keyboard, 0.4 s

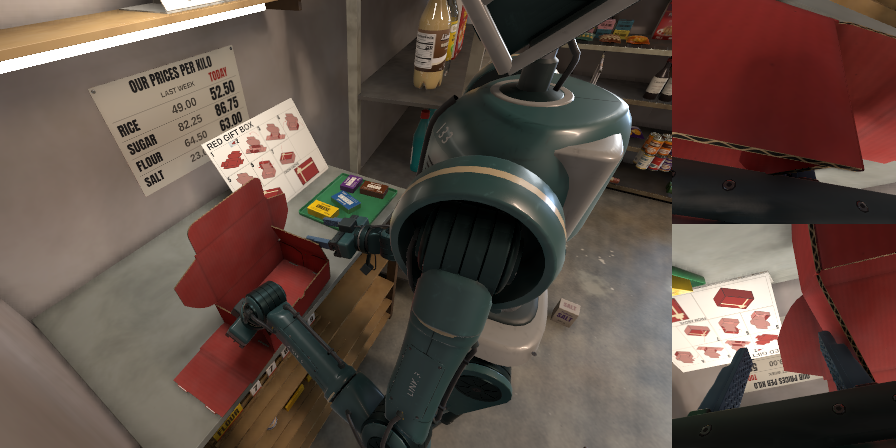R -69 564 620, -84 22 50, -51 2 -86, 68. L -249 677 408, -45 86 24, -48 0 -88, 2. Base. Camera 698, -3 66 75, 100 5 0

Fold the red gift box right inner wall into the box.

R> a26 f31 s27 j1 L> x2
